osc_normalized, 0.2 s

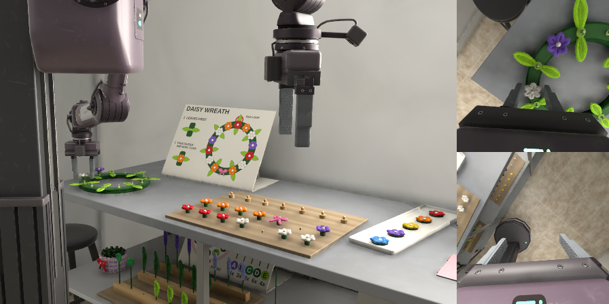R 393 -327 331, 0 0 -100, 0 -100 0, 110. L -136 644 37, 0 0 -100, 100 -5 0, 46. Base. Camera 236 -1038 434, 8 98 -18, 100 -8 1

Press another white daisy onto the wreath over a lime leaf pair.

[0.000, 0.000, 0.000, 0.000, 0.000, 0.000, -1.00, 0.000, 0.000, 0.000, 0.000, 0.000, 0.000, 0.24, 0.000, 0.000, 0.000]
